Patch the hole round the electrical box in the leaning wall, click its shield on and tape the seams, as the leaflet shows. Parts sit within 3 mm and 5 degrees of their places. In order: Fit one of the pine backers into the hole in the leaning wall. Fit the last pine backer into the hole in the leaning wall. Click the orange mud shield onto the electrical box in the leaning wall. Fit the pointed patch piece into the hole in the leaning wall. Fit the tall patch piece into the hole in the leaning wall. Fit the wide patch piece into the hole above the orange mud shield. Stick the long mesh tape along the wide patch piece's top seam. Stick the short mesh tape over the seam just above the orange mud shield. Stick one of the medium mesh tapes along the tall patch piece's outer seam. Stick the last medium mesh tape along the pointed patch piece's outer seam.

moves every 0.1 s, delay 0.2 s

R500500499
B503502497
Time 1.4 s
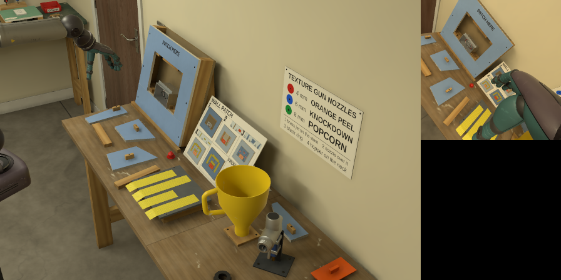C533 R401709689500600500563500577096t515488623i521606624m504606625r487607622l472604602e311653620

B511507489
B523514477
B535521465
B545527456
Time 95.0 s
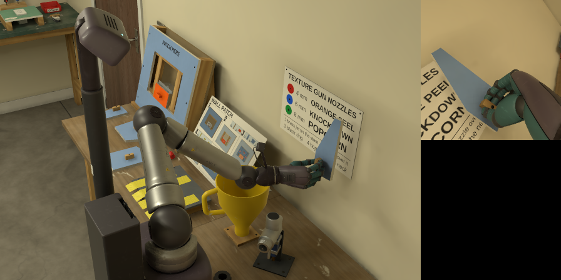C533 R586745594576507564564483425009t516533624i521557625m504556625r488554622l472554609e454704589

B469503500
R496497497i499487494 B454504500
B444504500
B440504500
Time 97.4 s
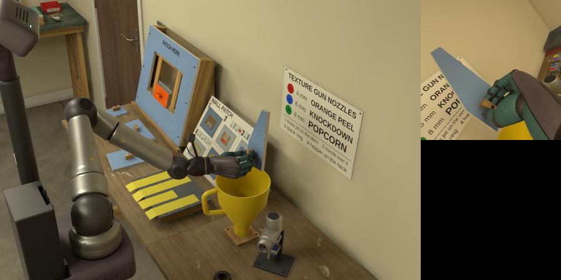C533 R529745612576507564564483425009t515533624i521557625m504556625r488554622l472554609e397704607

B500562500
B500564500
B500567500
B500569499
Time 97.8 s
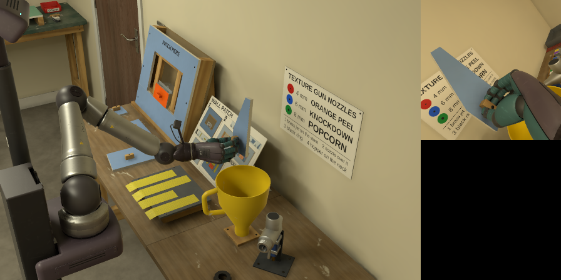C533 R517745634576507564564483425009t515533624i521557625m504556625r488554622l472554609e385704629

B500571499
B500572500
B500573500
B500573500
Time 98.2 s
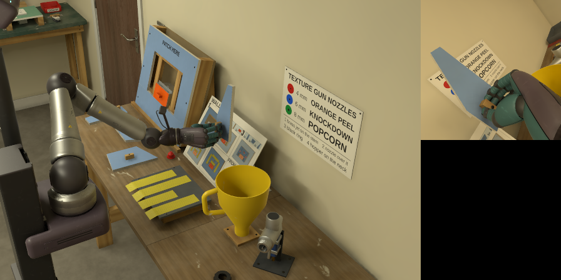C533 R503745659576507564564483425009t515533624i521557625m504556625r488554622l472554609e371704654

B500574500
B500574500
B500574499
B500573499
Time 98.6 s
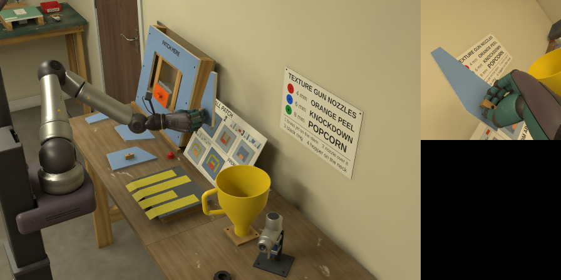C533 R486745688577507564564483425009t515533624i521557625m504556625r488554622l472554609e356704680

B500572500
B500571500
B500570500
B500569499
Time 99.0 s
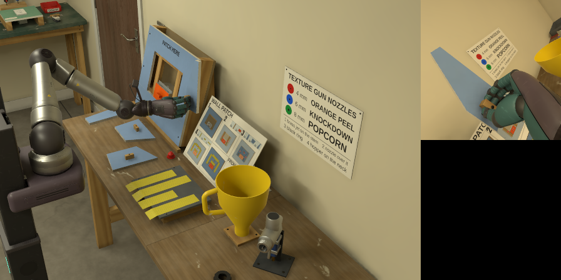C533 R474745711577507564564483425009t515533624i521557625m504556625r488554622l472554609e342704706

B500567500
B500564500
B500561500
B500559499
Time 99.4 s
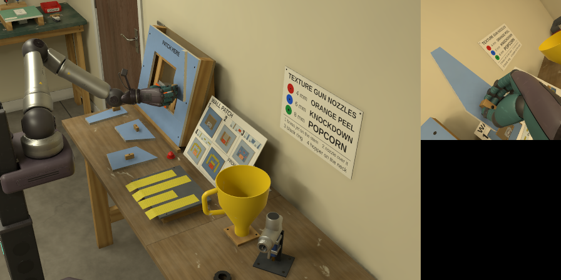C533 R460745735577507564564483425009t515533624i521557625m504556625r488554622l472554609e329704730

B500556500
B500553500
B500549500
B500545499
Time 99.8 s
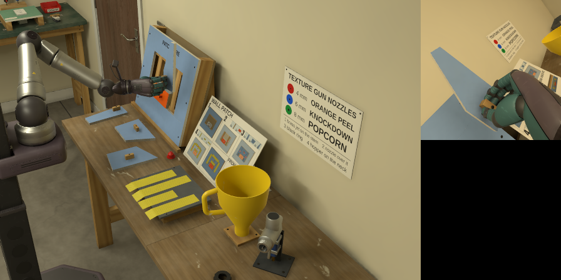C533 R449745755577507564564483425009t515533624i521557625m504556625r488554622l472554609e317704750

B500541500
B500538500
B500534500
B500529500
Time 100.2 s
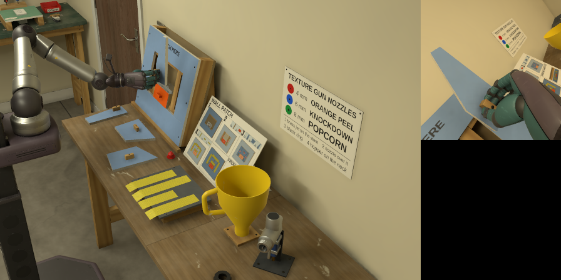C533 R441745770577507564564483425009t515533624i521557625m504556625r488554622l472554609e309704765

B500524500
B500520500
B500516500
B500511500
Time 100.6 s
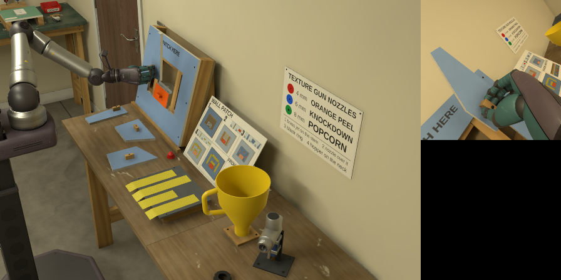C533 R435745779577507564564483425009t515533624i521557625m504556625r488554622l472554609e304704775

B500506500
hold
hold
hold
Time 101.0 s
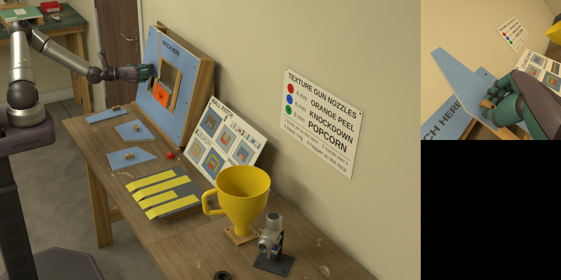C533 R434745782577507564564483425009t515533624i521557625m504556625r488554622l472554609e302704777

Rt500520492i498486494
hold
hold
Rt501520493i500487495
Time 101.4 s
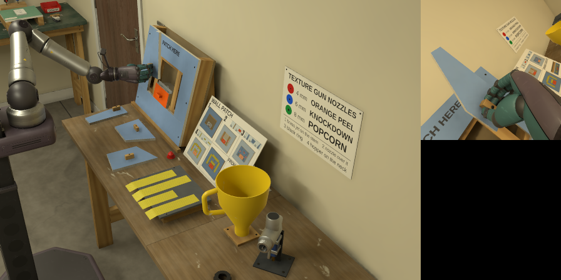C533 R434745782577507564564483425009t515533624i519557625m504556625r488554622l472554609e302704777

hold
hold
R499515497
R499533496
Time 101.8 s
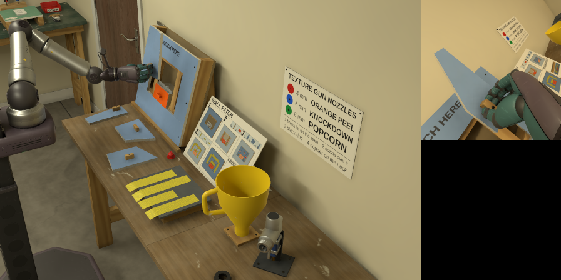C533 R434745782577507564564483425009t515533624i519557625m504556625r488554622l472554609e302704777

R500553496e512541518
R502565496e517552520
R506571498500499500500e520559520
R509572499e522559517
